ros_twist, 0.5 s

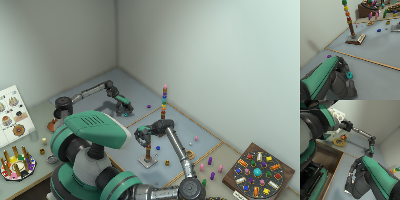R 358 -31 998, -24 3 -97, 11 99 0, 4, tips 18 33 106, 19 60 107, 6 44 67, -10 42 59, -21 40 54. L 594 375 781, -21 -24 -95, -75 66 0, 20, tips 17 -22 106, 17 -71 108, 7 -43 74, -10 -40 66, -22 -39 59. Base. Camera -437 -871 2257, 55 54 -64, 72 -69 4

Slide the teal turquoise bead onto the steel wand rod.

right_twist: {linear: {x: 0.139, y: 0.035, z: 0.119}, angular: {x: 0.00, y: 0.00, z: 0.03}}
right_gripper: {position: 0.000}
right_thumb: {thumb_x: 0.000, thumb_y: 0.000, thumb_z: 0.000}
right_index: {index_x: 0.000, index_y: 0.000, index_z: 0.000}
right_middle: {middle_x: 0.000, middle_y: 0.000, middle_z: 0.000}
right_ring: {ring_x: 0.000, ring_y: 0.000, ring_z: 0.000}
right_little: {little_x: 0.000, little_y: 0.000, little_z: 0.000}
left_twist: {linear: {x: 0.000, y: 0.001, z: -0.003}, angular: {x: 0.00, y: 0.00, z: 0.00}}
left_gripper: {position: 0.021}
left_thumb: {thumb_x: 0.000, thumb_y: 0.000, thumb_z: 0.000}
left_index: {index_x: 0.000, index_y: 0.000, index_z: 0.000}
left_middle: {middle_x: 0.000, middle_y: 0.000, middle_z: 0.000}
left_ring: {ring_x: 0.000, ring_y: 0.000, ring_z: 0.000}
left_little: {little_x: 0.000, little_y: 0.000, little_z: 0.000}
cmd_vel: {linear: {x: 0.000, y: 0.000}, angular: {z: 0.000}}
